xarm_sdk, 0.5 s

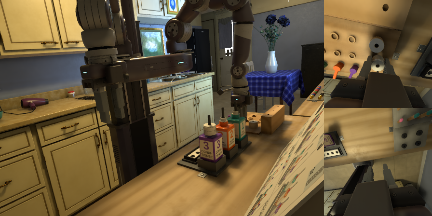R 285 -373 229, -1 1 -100, 1 -100 -1, 30. L 332 238 38, 1 1 -100, 2 -100 -1, 36. Base. Camera 715 -634 347, -69 69 -23, 72 68 -11
right.set_servo_cartesian([285.2, -373.1, 228.6, -179.6, 0.5, 0.8])
right.set_gripper_position(272)
left.set_servo_cartesian([331.6, 238.2, 38.5, -179.6, -0.4, 1.1])
left.set_gripper_position(322)
base.move(0.0, 0.0, 0.0)

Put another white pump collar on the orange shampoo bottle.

right.set_servo_cartesian([284.7, -373.3, 228.7, -179.6, 0.4, 0.8])
left.set_servo_cartesian([341.8, 188.1, 134.4, -179.7, -0.3, 1.1])
left.set_gripper_position(285)
